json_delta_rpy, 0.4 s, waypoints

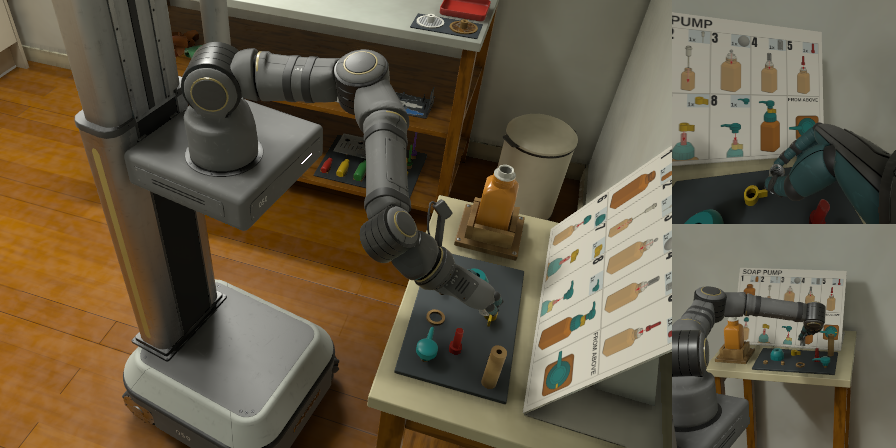R 627 -88 86, 22 60 -77, 94 -34 0, 7, tips 12 23 105, 14 48 106, 6 37 56. Base. Camera 711 -759 812, -34 65 -68, 87 49 3

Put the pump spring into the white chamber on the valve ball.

{"arm": {"position": {"x": -21.8, "y": 78.5, "z": 75.5}, "rotation": {"roll": -0.1, "pitch": -0.3, "yaw": -13.6}, "grip": 0.00, "thumb": {"thumb_x": 1.2, "thumb_y": 9.8, "thumb_z": -1.8}, "index": {"index_x": 1.2, "index_y": -9.9, "index_z": -3.2}, "middle": {"middle_x": 0.0, "middle_y": 1.0, "middle_z": -1.1}}, "base": {"forward": 0.1, "left": 0.0, "turn_left": 0.0}}
